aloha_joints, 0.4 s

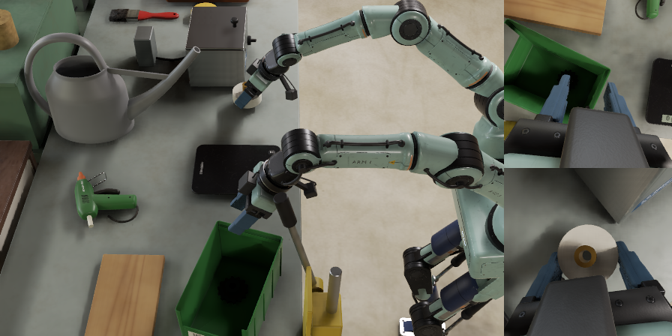R joints -8 38 -12 67 -37 43 45, 591 -281 40, 46 -25 -85, -48 -88 0, 79. L joints -5 31 -8 47 -12 62 -7, 585 285 204, 54 -1 -84, -1 -100 0, 52. Torso joints 296. Camera 499 1141 1262, 4 -68 -73, -100 -4 -2
[-0.092, 0.534, -0.142, 0.812, -0.208, 1.085, -0.116, 0.56, -0.147, 0.659, -0.206, 1.177, -0.646, 0.743, 0.783, 0.84, 0.296]

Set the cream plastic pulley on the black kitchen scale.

[-0.092, 0.535, -0.142, 0.813, -0.208, 1.083, -0.115, 0.56, -0.267, 0.614, -0.144, 1.228, -0.716, 0.811, 0.824, 0.73, 0.296]
